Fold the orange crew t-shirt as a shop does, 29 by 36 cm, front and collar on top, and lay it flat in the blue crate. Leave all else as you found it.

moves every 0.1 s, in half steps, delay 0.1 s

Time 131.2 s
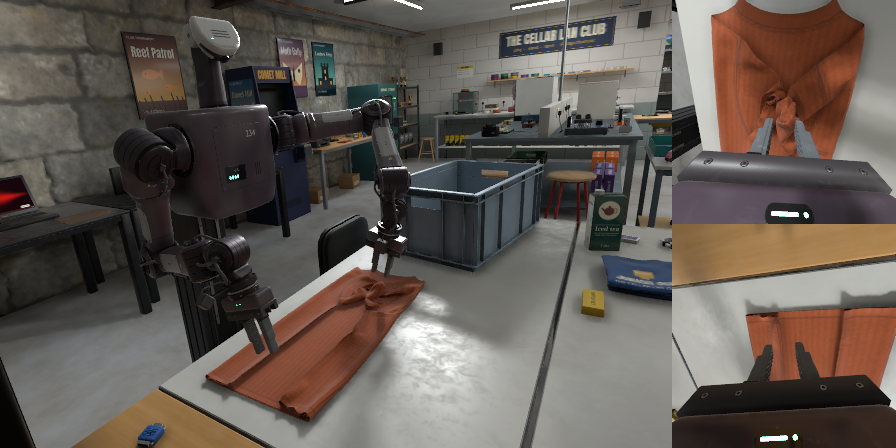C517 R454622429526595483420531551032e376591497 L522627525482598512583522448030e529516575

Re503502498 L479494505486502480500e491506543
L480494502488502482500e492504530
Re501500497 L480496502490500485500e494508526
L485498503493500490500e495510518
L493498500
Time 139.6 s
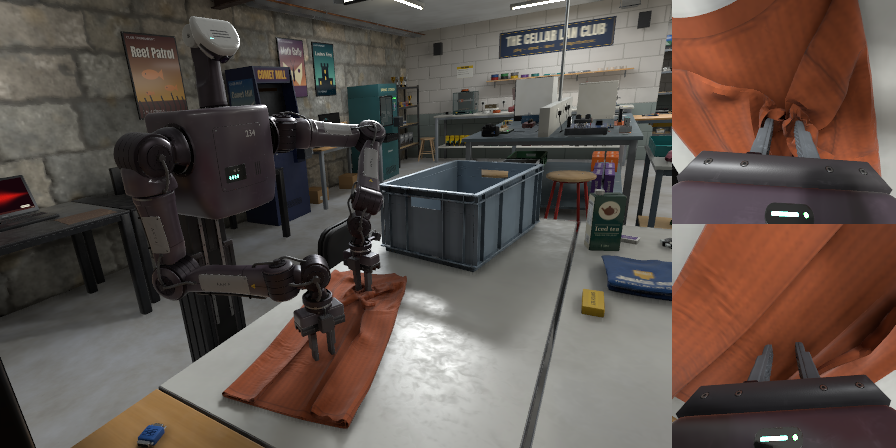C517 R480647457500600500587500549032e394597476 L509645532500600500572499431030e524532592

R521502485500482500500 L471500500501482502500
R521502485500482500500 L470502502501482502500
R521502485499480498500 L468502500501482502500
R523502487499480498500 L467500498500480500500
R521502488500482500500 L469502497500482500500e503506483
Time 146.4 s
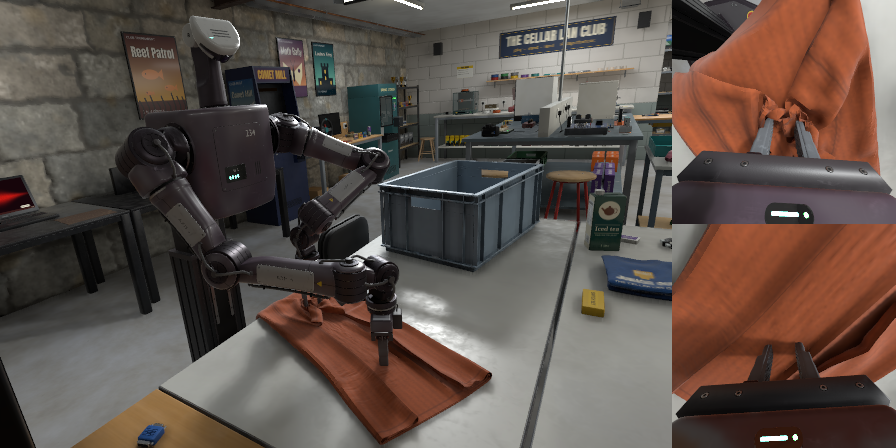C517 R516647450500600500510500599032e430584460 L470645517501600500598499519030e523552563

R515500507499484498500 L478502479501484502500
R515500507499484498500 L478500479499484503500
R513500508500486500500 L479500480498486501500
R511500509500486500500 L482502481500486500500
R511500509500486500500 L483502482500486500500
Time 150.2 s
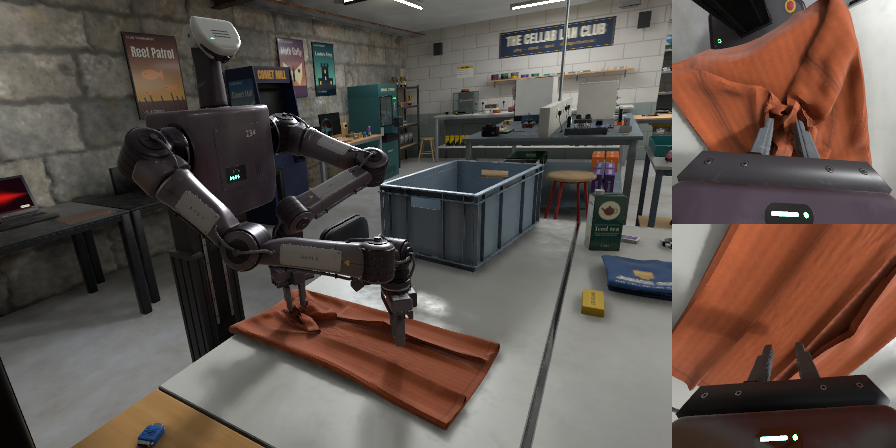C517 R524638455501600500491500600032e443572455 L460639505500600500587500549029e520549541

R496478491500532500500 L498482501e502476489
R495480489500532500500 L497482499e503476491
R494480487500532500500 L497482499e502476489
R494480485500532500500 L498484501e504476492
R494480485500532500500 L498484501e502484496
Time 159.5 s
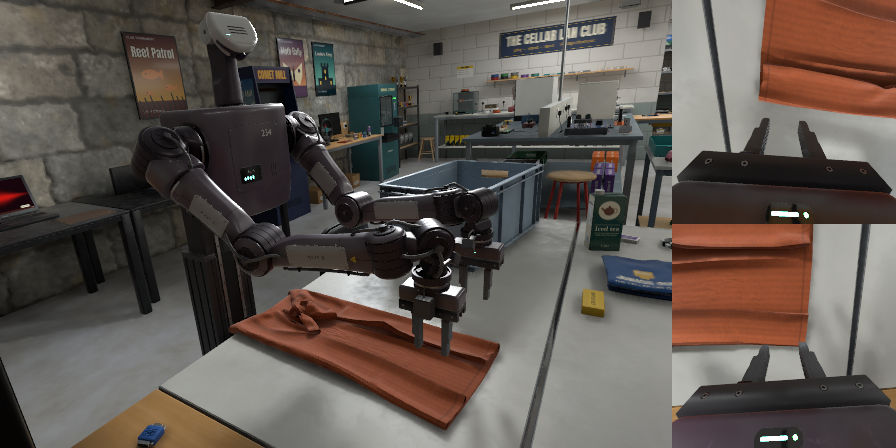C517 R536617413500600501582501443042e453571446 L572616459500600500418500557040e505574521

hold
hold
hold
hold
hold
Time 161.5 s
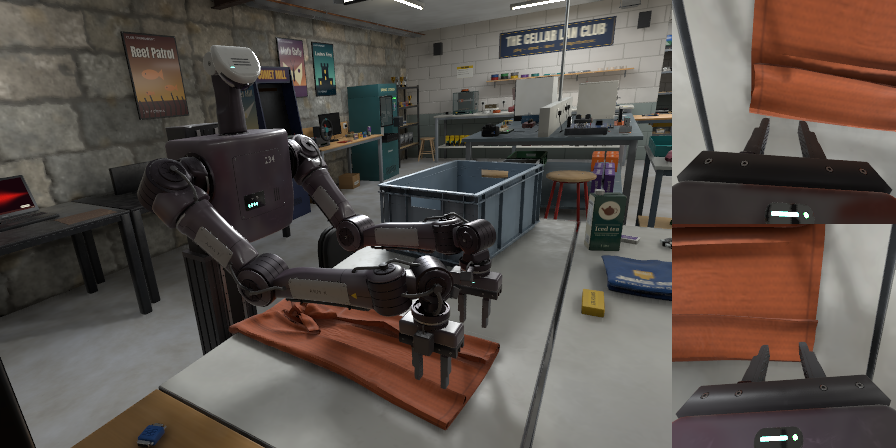C517 R535636413500600500582500442042e452590446 L571635460500600500418500557040e505593522

hold
hold
hold
hold
R499502496 L497502492
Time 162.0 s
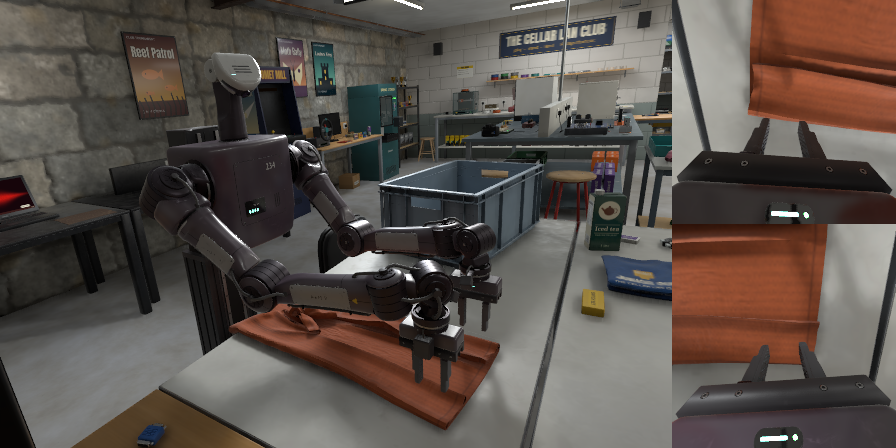C517 R535637413500600500582500442042e453592446 L571636460500600500418500557040e506596521

R502502489500502500503 L497502482500502500504
R503504483 L495506474
R504506482500504500506 L496508471500504500506
R504508482500504500500 L495510469
R505508484500504500508 L494512472500504500503
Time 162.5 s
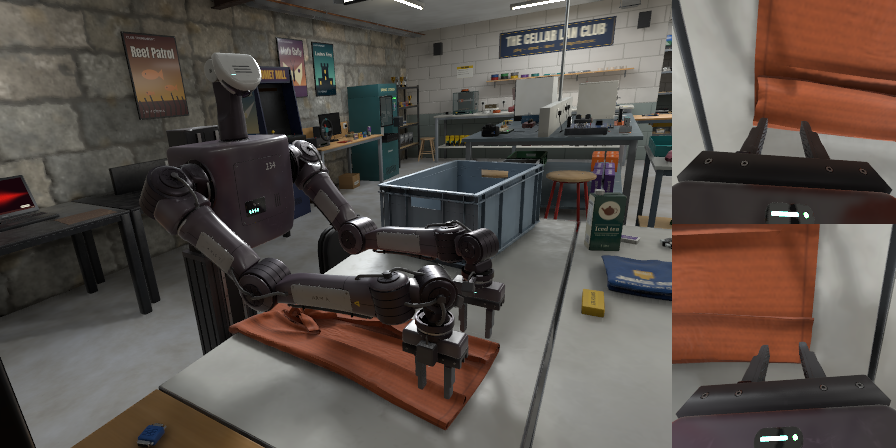C517 R536639410500600500581500441042e454590444 L571638454500600500419500559046e507592519

R503512488500504500500 L496514478500504500500
R501514492499504498500 L498516487499504498500
R498516497 L496516495
R496516501 L497516500
R497516502 L497518502
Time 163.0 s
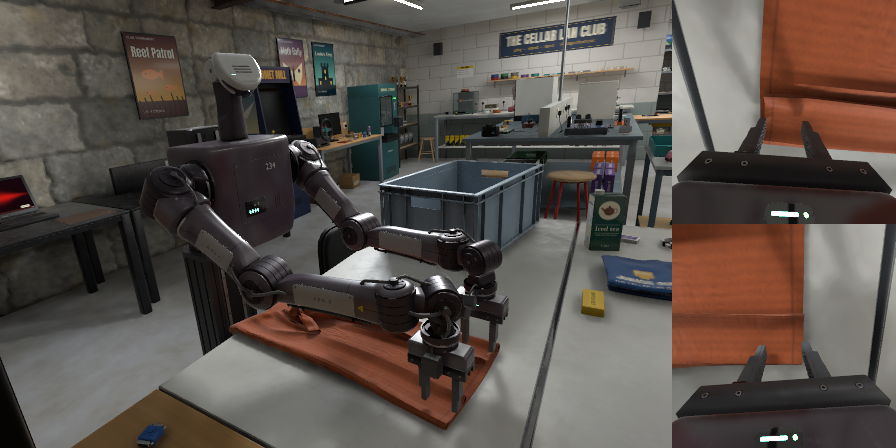C517 R537643407500600500579500438050e454588441 L570642449500600500421500561049e509589516

R497518502 L498518501
R498514501 L498514501
R497510502 L497508502
R497506502 L497506502
hold
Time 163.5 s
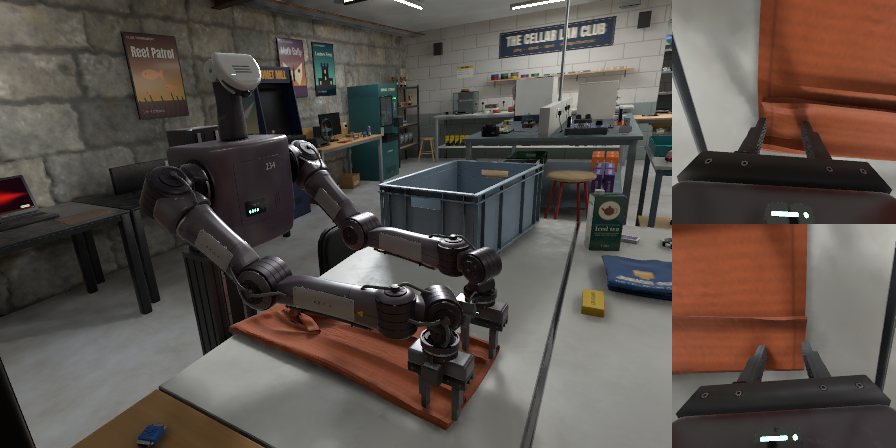C517 R537647407500600500579500438050e454588440 L570646449500600500421501561050e509589516

hold
hold
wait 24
R498504507501500502492 L496504508501500502492
R496504511501498502490 L495504514501498502490
R495504514500498500490 L492504516500498500490
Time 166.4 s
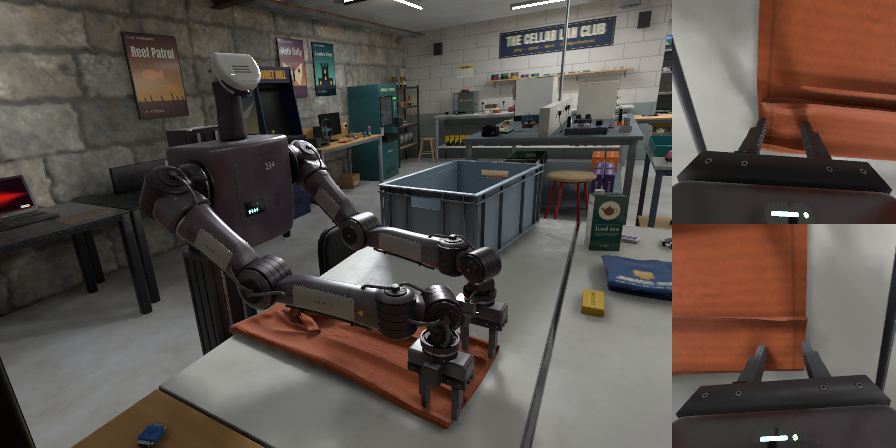C517 R537647407500600500579500438050e454587440 L570646449500600500421500561050e509589516

R495504516500498500500 L490504517500498500500
R495504516 L491504519501498502500
R495504514501498502490 L495506516501498502490
R495504514501496502490 L495504516501498502490
R495504514500496500490 L493504518501498502490
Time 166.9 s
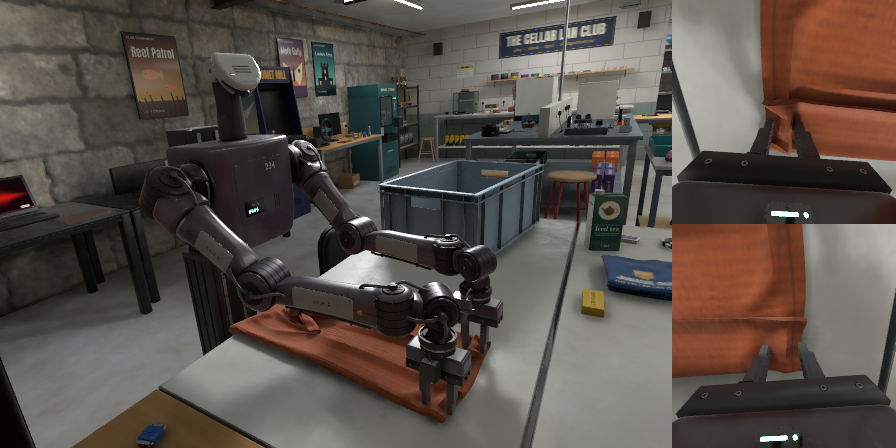C517 R537647410500600500580500440040e454589442 L569646452500600499420501560030e507593519

R495504514 L493504518
R495504514501498502500 L492504516500498500490
R495504514501498502490 L492506516500496500490
R495504514501498502490 L494506515501496502496
R494504512500498500490 L493506518
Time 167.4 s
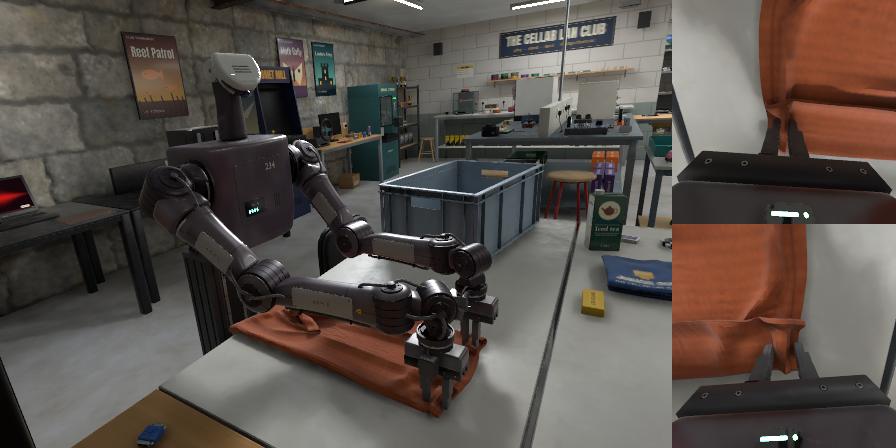C517 R537647412500600500581500442030e453591444 L568646456500600499419501558009e504596521

R494504512500498500500 L493506518503498500495
R495504514501498502500 L492506516503498500495
R497504512501498502490 L492506516
R496504508500498500490
R496504505500500500490
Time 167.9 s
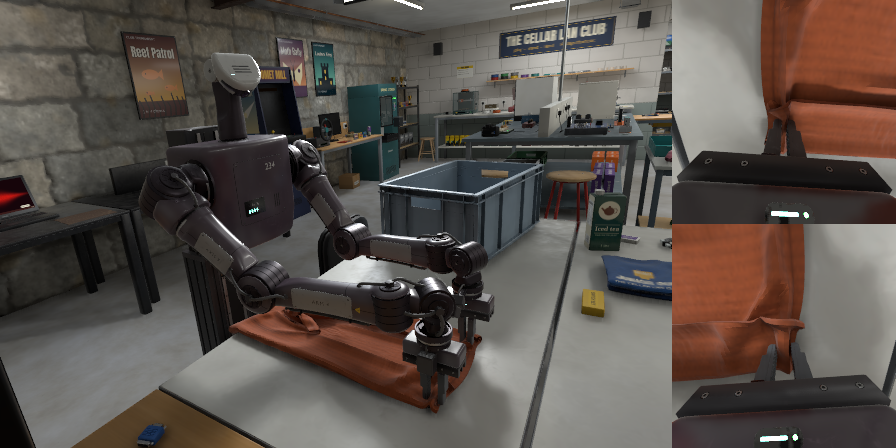C517 R536647415500600500582500443020e452592445 L566646459500600500418500557007e503599523

hold
hold
R495504504501500502494
R495504504501500502494
R497504502
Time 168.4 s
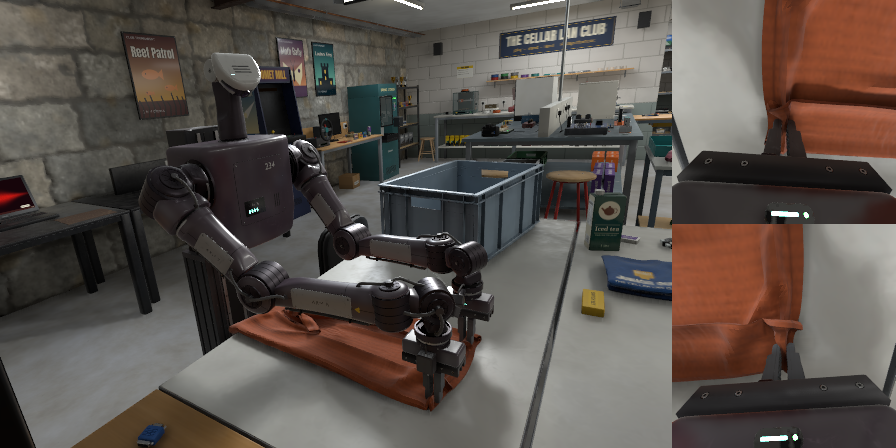C517 R536647415500600500582500443008e452592445 L566646459500600500418500557007e503599523

hold
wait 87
Re500502503
hold
Re499504508
hold
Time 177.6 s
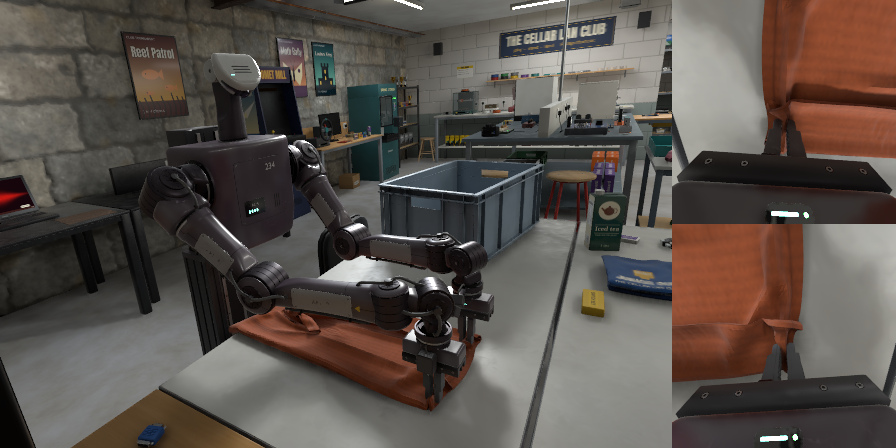C517 R536647415500600500582500443007e452593446 L566646459500600500418500557007e503599523

hold
R494498499500500500500e502500506 L496498501
R493492498 L494492499500500500500
R492484499 L493484498
R489476496500502500500 L494476495500502500500
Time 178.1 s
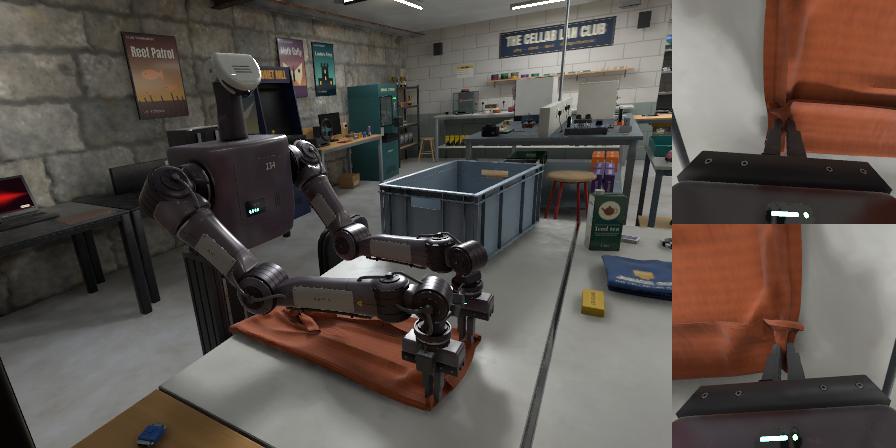C517 R536646415500600500582500443007e451595448 L566645459500600500418500557007e503599523

R488470497 L494470495
R489466498500502500500 L495466496500502500500
R488462501497504500500 L496464498499502498500
R487458502496504495500 L496458501496502495500
R485452506494502492500 L491452504494502492500
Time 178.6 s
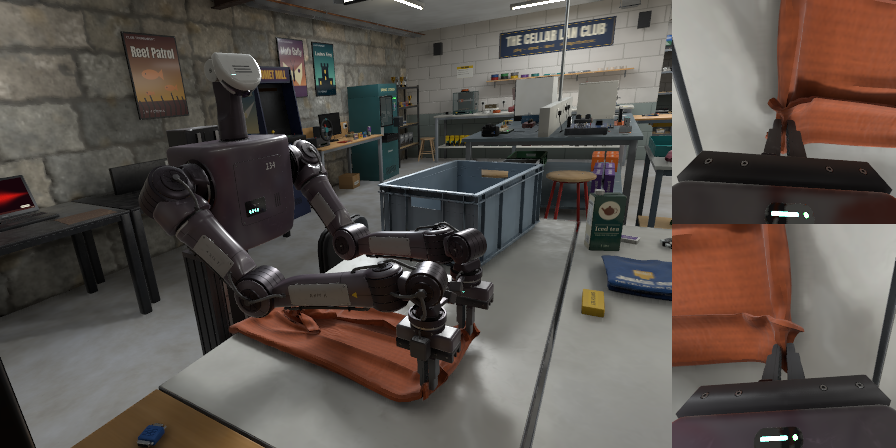C517 R533637414501600499581499441007e450596448 L565637457501600499419501559007e502598522

R484446509493500490500 L485446506492502489500
R480442513492500489500 L482440509490502487500
R475438513490502487500 L478438514490502487500
R474438515489502486500 L474438515490500487500
R472438516490502487500 L472438516490500487500
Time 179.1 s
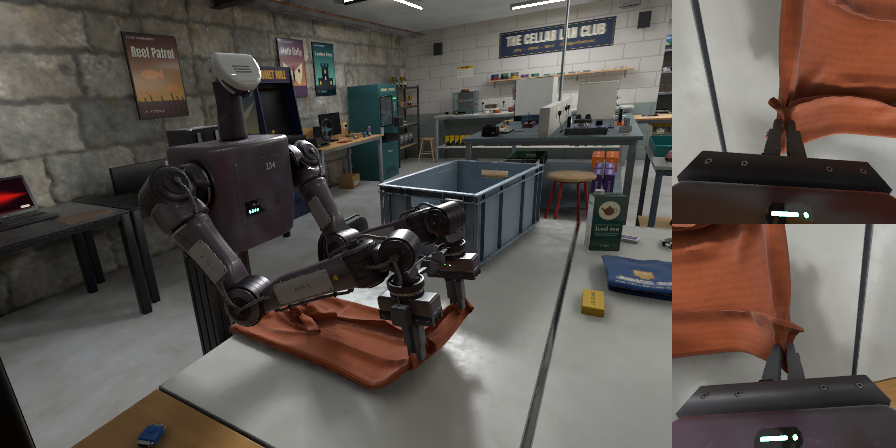C517 R528621417512599491579485441007e443602449 L561621460512599491421515559007e497603524

R471442519490500487500 L470440517490502487500e479512505
R471446519488500487500 L473446517489502486500e478512507
R471450519488502487500 L473450517489500486500e481514511
R471452519490500487500 L471452519490500487500e485514514
R471456521490500487500e481512501 L471456521490500487500e486512515
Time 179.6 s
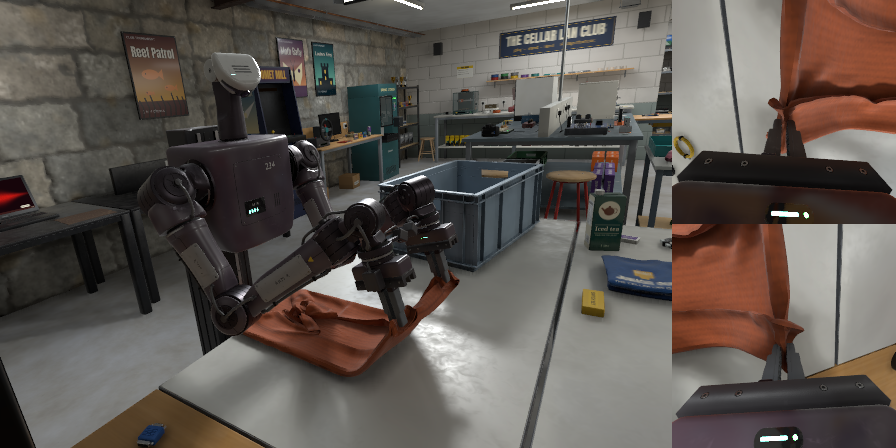C517 R521606422525595481576469443007e435606447 L553606464525595481424531557007e491607527

R471456521490500487500 L471458521490500487500e485512516
R471460521490500487500 L471460521490500487500e486510515
R471464521490500487500 L471464521490500487500
R471468519492500489500 L473468520492500489500
R474470519493500490500 L474470519493500490500
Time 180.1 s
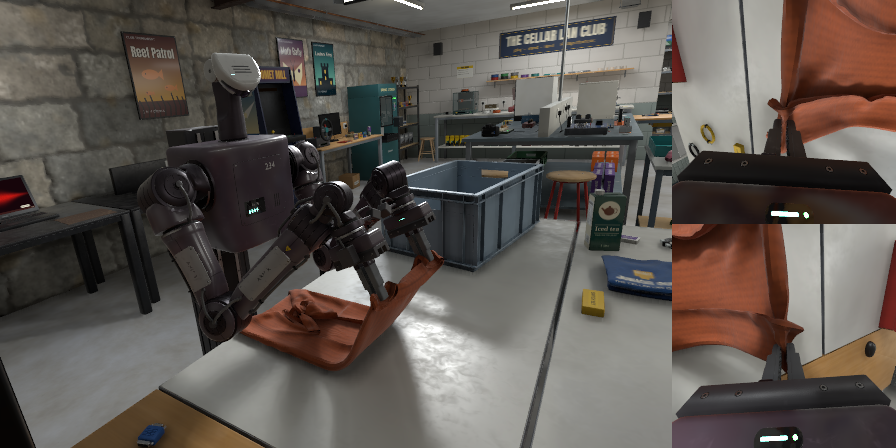C517 R513595427536589473571455446007e429609446 L545595470536589473429545554007e486611532

R477476517494500492500 L476476518494500492500
R479480515494500492500 L477480517494500492500
R481482514495500494500 L482482516494500492500
R484486512496500495500 L486484511495500494500
R490492507498500497500 L490492507
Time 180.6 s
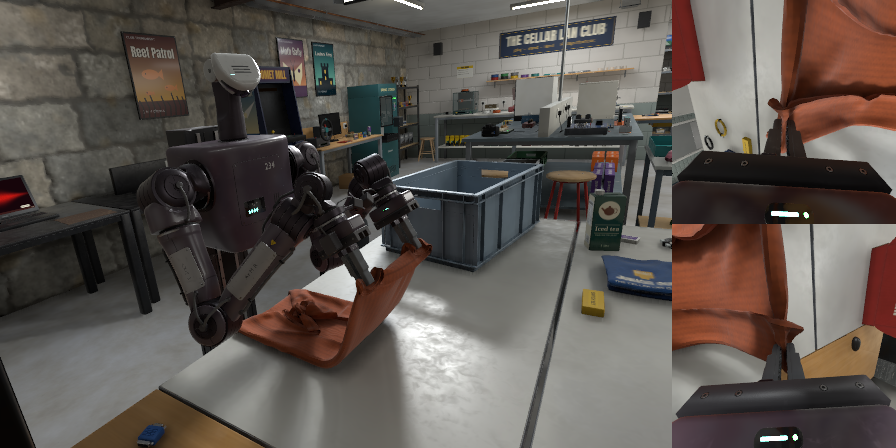C517 R507589431543585468568447449007e424610444 L540589474543584468433554551007e484613537

hold
hold
hold
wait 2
R500498503
hold
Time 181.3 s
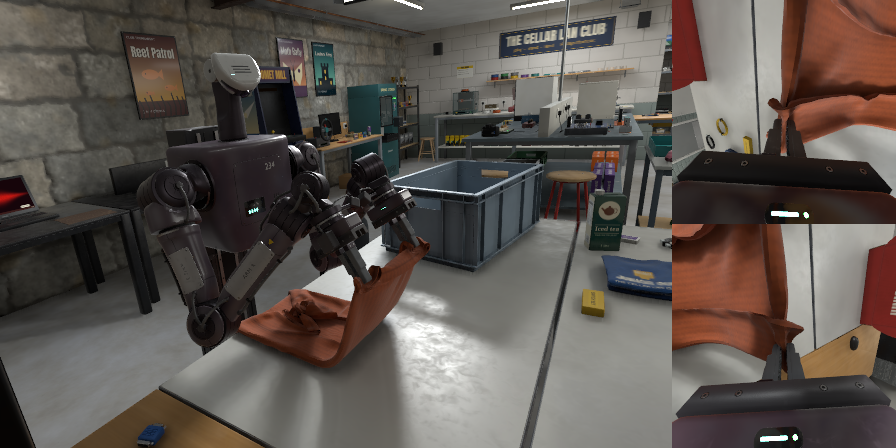C517 R507589432543584468567446449007e423610443 L539589475543584467433554551007e483613538

hold
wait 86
R500498500
L500498500
R502498499 L502498499 B499500500
R503498498 L503498498 B497500500
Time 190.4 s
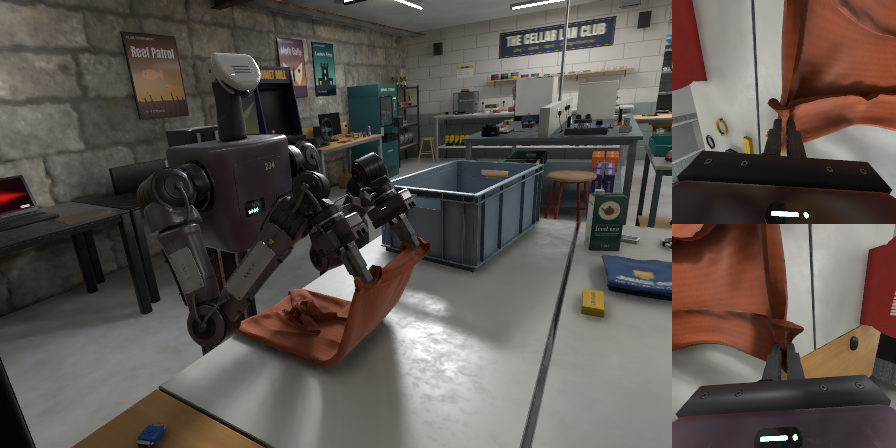C517 R507589432543584468567446449007e423610443 L539589475543584467433554551007e483613538

R505498496 L505498496 B495500500
R506498495 L506498495 B494500500
R510498493 L510498493 B493500500
R513498490 L513498490 B491500500
R514498489 L514498489 B490500500
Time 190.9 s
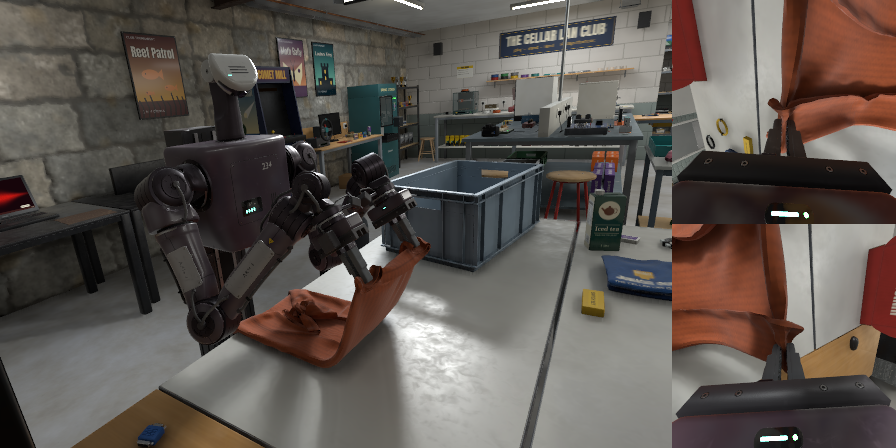C517 R507589432543584468567446449007e423609445 L539589474543584467433554551007e483612538

R514498489499500498500 L514498489 B489500500
R516498488 L518498487 B489500500
R519498486 L519498486 B488500500
R521498485 L521498485499500498500 B486500500
R521498485 L521498485 B485500500
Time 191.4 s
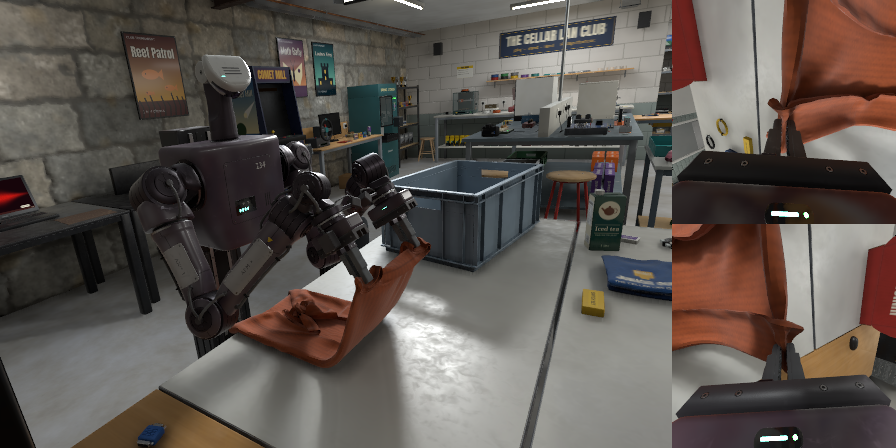C517 R507589431543584468567446449007e421608448 L539589474543584467433554551007e481611539

R521496485 L520496487 B485500500
R523498483 L524498485 B485500500
R525498484 L526500481 B484500500
R526498481 L526500481 B484500500
R524498482 L524496482 B484500500
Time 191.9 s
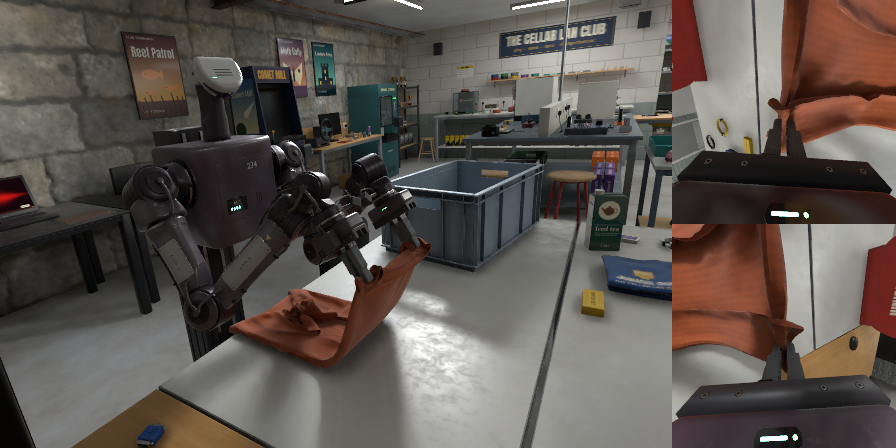C517 R507589432543584468567446449007e419606453 L539589474543584467433554551007e478608542

R524498482 L524496482 B484500500
R524498482 L524498482 B483500500
R524498482 L524498482 B483500500
R523498483 L523498483 B484500500
R521498482 L523498483 B485500500
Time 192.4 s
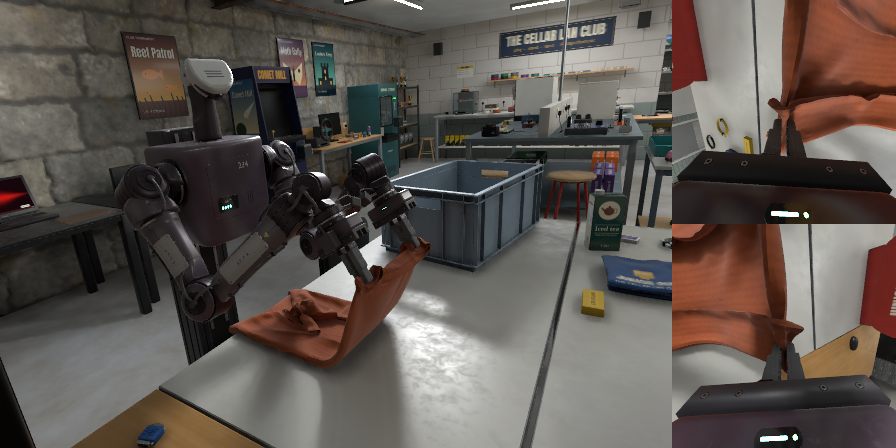C517 R507589432543584468567446449007e416603457 L539589474543584467433554551007e476605544

R523498483 L523498483 B485500500
R523498483 L523498483 B486500500
R519496486 L519498486 B487500500
R518498487 L518498487 B487500500
R518498487 L516498488 B488500500
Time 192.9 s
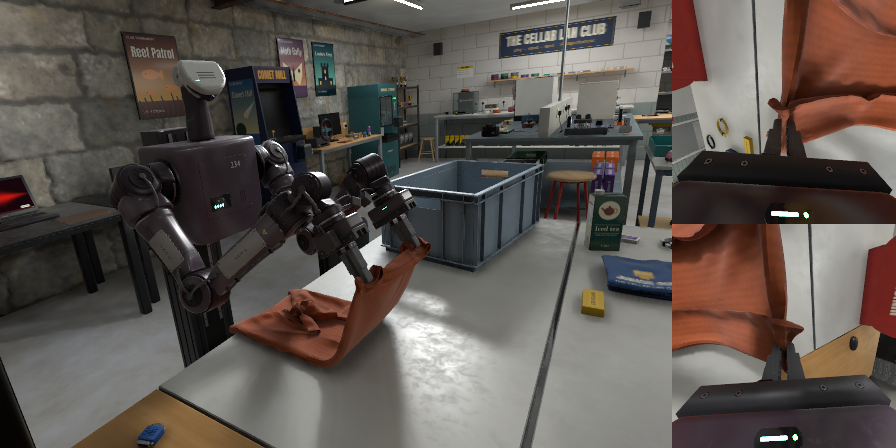C517 R507589432543584468567446449007e414600461 L539589474543584467433554551007e473601546

R514498489 L514496489 B489500500
R513498490 L514498489 B490500500
R511498492 L511500492 B492500500
R510498493 L510496493 B493500500
R508498494 L508498494 B494500500
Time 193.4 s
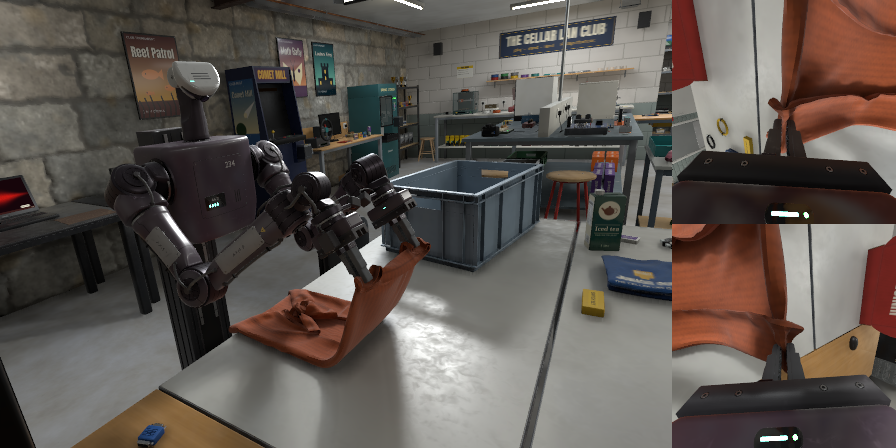C517 R507589432543584467567446449007e412597464 L539589475544584467433555551007e471599548

R505498496 L505498496 B496500500
R502496499 B497500500
R500498497 L500498497
hold
R498498501
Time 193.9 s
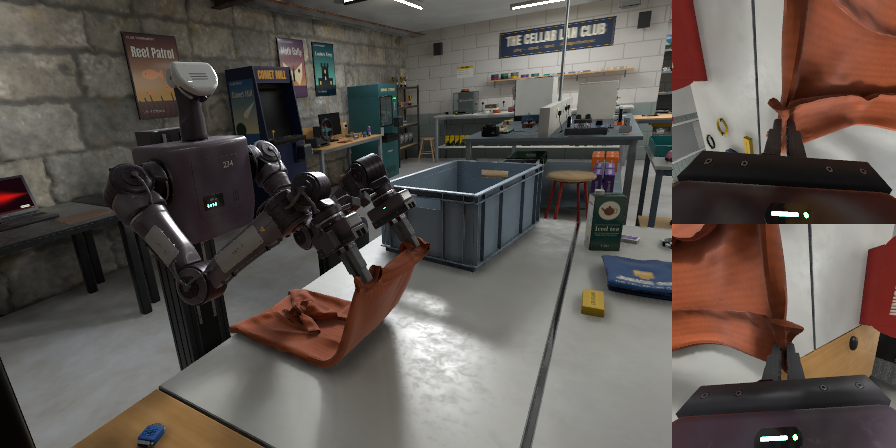C517 R507589432543584467567446449007e412596465 L539589475544584467433555551007e471598549

hold
hold
hold
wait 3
B498500500
B490500500
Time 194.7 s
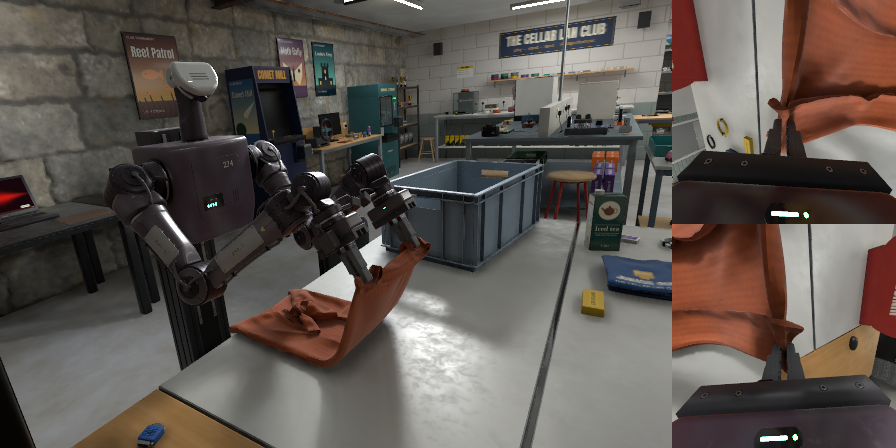C517 R507589432543584467567446449007e412596465 L539589474544584467433555551007e471598549

B478500500
B465500500
B455501501
B446501501
B441501501
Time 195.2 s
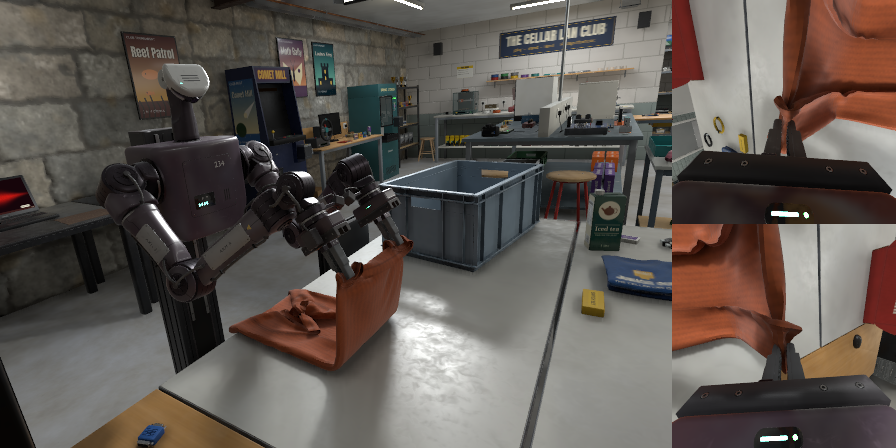C517 R496589440543584468567446449007e400596474 L528589483544584467433555551007e459598557

B438500500
B438500500
B441501501
B447501501
B455501500
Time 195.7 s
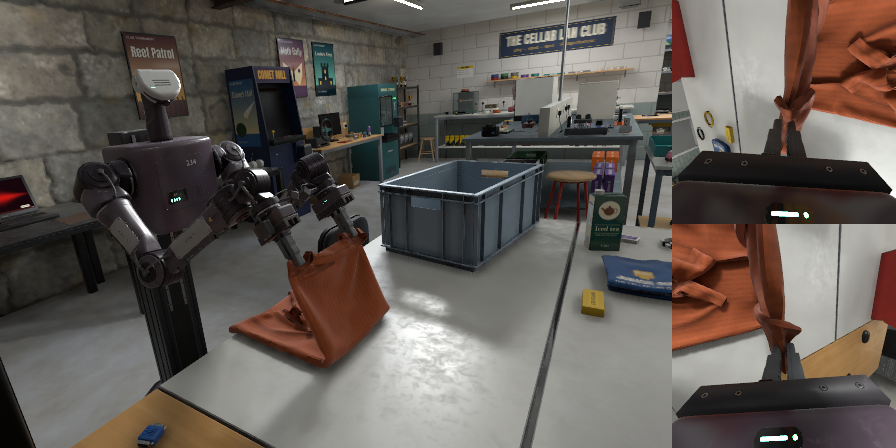C517 R469589461544584468567446450007e374596494 L501589504544584467433555550007e433598578

B464500500
B476500500
B489500500
hold
hold
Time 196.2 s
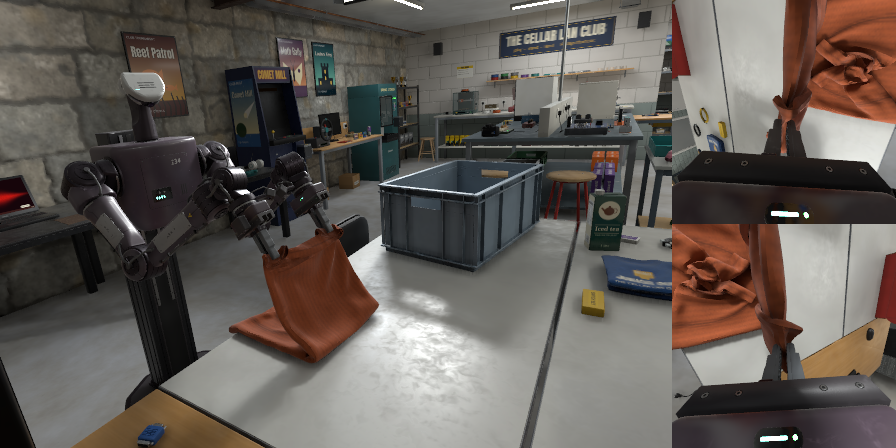C517 R455588472544584467567445450007e360596504 L487588514544584467433555550007e419597588

hold
hold
hold
hold
hold
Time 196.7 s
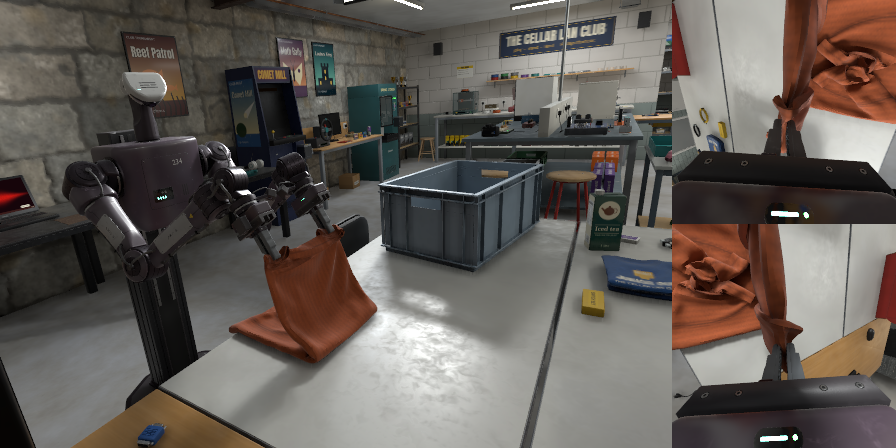C517 R456589471544584468567446450007e360596504 L488589514544584467433555550007e419598588

hold
hold
hold
hold
hold
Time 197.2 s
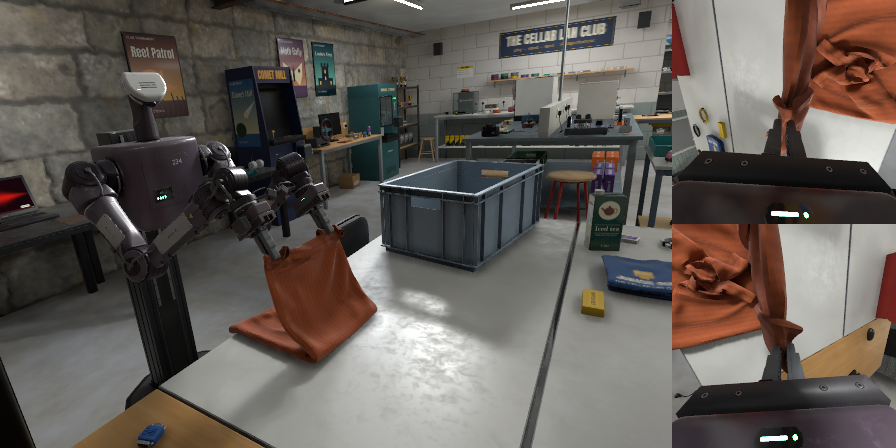C517 R456589471544584468567446450007e360596504 L488589514544584467433555550007e419598588

R494504505499500498500 L494504505499500498500
R489508508498500497500 L489508508498500497500
R485510511496500495500 L485510511496500495500
R484512512495500494500 L485512513495500494500
R482516513495500494500 L482518516495500494500
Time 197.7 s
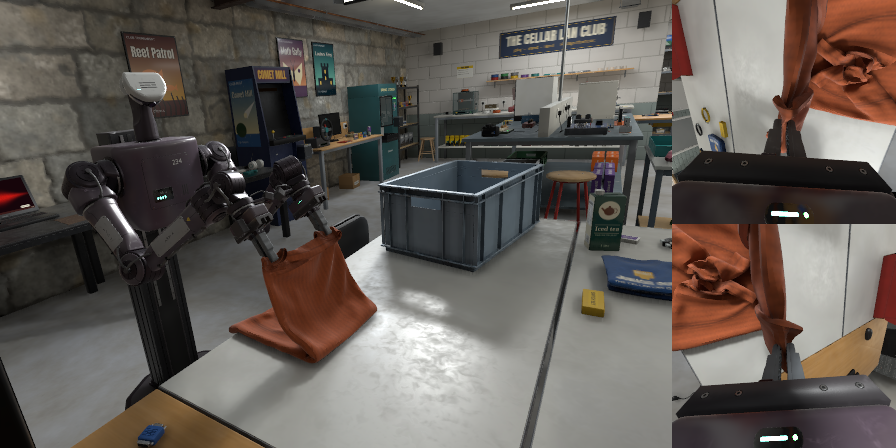C517 R454591473546582466566443451007e357599504 L485591515546582466434557549007e417600590

R482520516495500494500 L480520517495500494500
R480524517495500494500 L479522515495500494500
R477526517494500492500 L479526518494500492500
R475528516494500492500 L477528519494498492500
R476530518493500490500 L477530519494498492500
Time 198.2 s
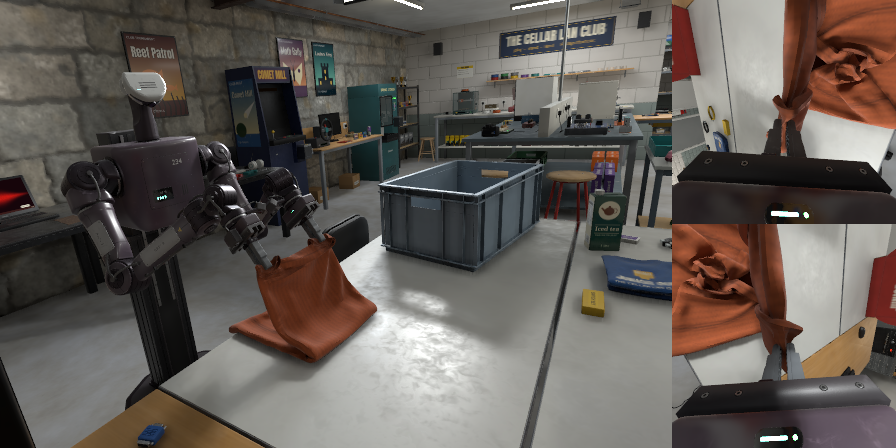C517 R448598477551577462562436454007e347605503 L480598520551577462438564546007e413607601

R476534518493500490500 L476534518494500492500
R474538519494500492500 L474538519494500492500
R473540520494500492500 L473542520494500492500
R473542520494498492500 L473544520494500492500
R474546519494498492500 L473544520494500492500
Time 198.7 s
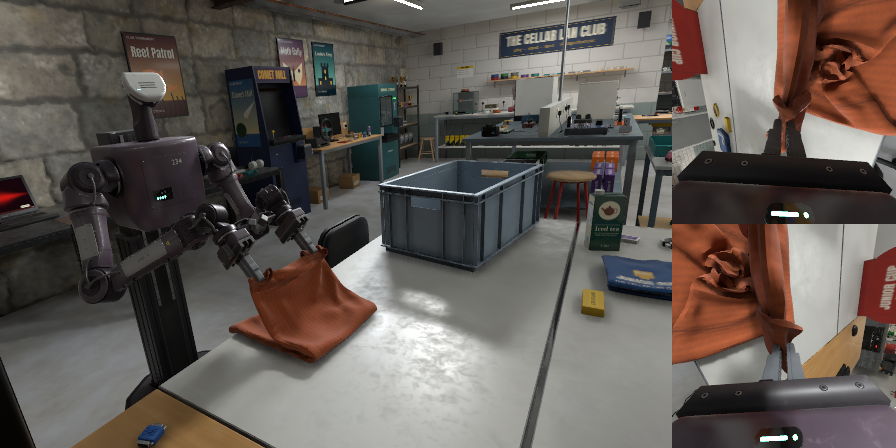C517 R442608482557571458557429458007e331608499 L473608525557571458443571542007e411612619

R476546518494500492500 L475544516494500492500
R479544515494500492500 L478546514494500492500
R482542513494500492500 L481544514494500492500e542462564
R484542512495500494500 L484542512494500495500e541462549
R485540511496500495500e486478471 L485540511494500495500e532468534
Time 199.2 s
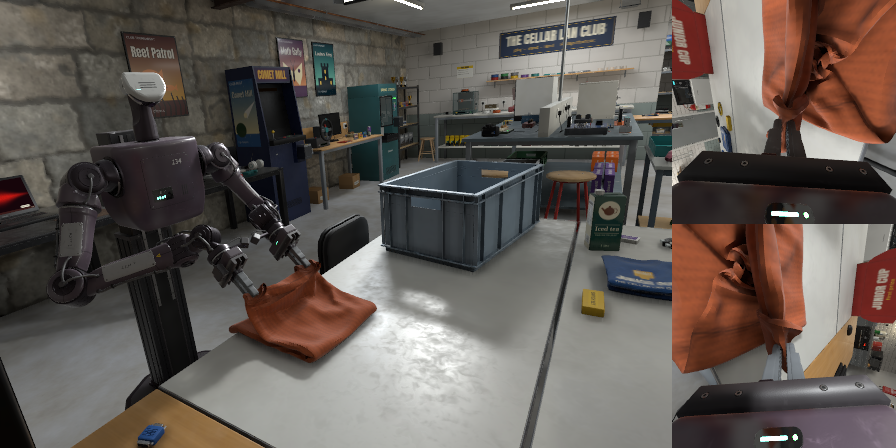C517 R436621486562564454551423462007e318604488 L467621529562564455448577538006e419605640

R489538508496498495500e492480476 L487538509496500495500e525474521
R489536508496498495500 L489534508496500495500e519480513
R490532507496500495500 L490532507496500495500e515486507
R492530506 L490530507496500495500
R495526506498500497500 L495526506
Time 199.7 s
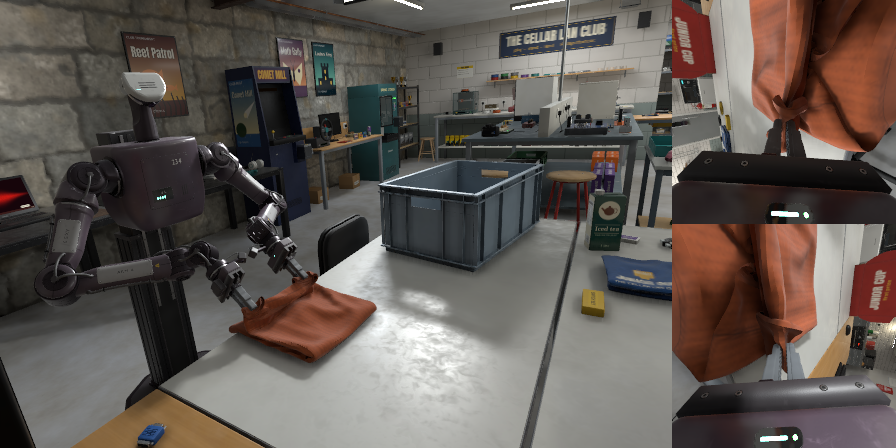C517 R433631488565560453548420465007e315598481 L465631531565560452452580535006e426598647

R495524506498500497500 L495522504498500497500
R495518504498500497500 L495520504498500497500
R497514502498500497500 L497514502499500496500
R498508501 L497508502
hold
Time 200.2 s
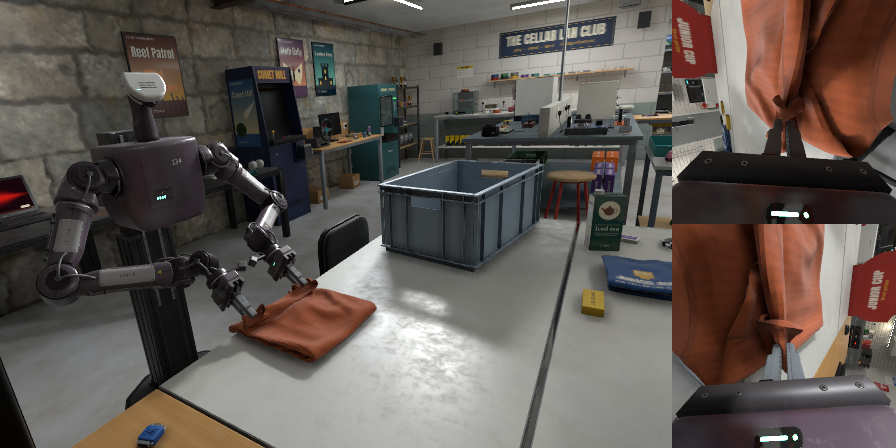C517 R432637489566557452546418466007e316598481 L464637532566557452454582534006e427597647

hold
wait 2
R495498504 L497498502
R490498507499500498500 L494500505499500498500
R489500508 L490500507
R487500509498502497500e507492492 L489500508498502497500
